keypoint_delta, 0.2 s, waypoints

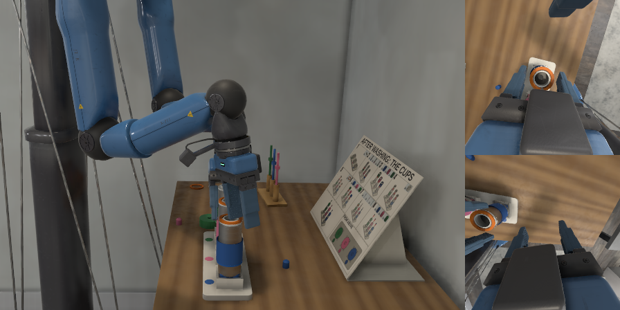R 32 354 842, 18 98 -9, 40 -16 -90, 64. L 12 404 970, 6 88 -47, -99 0 -12, 64. Base. Camera 586, 1 27 96, 100 -3 0

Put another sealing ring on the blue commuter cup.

R500500500 L500497502500501501500501501 B500500500
